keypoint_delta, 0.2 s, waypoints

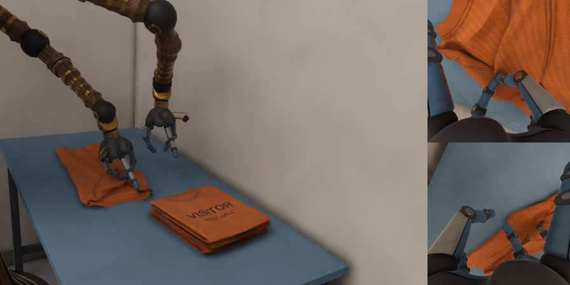R -189 568 1700, 0 100 0, -84 0 -54, 30, tips 0 -25 179, 146 0 158, 0 25 179, -146 0 158. L -313 651 1557, 23 96 15, -81 27 -52, 0, tips 0 5 175, 146 0 157, 0 -12 176, -146 0 157. Base. Camera 1489, 2 30 96, 100 -7 0

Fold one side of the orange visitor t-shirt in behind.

R500499500503500503496501498i500500500m500500500r500500500 L495504504501500500501500500t500488492i500500500m500514492r501500500 B500500500
